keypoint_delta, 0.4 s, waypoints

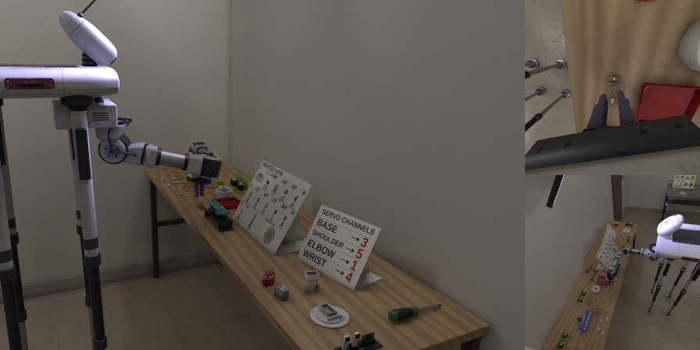R -289 675 2066, 0 100 0, 73 0 69, 18. Base. Camera 741, 1 27 96, 100 -3 0

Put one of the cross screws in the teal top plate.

R501536501500501503500501503
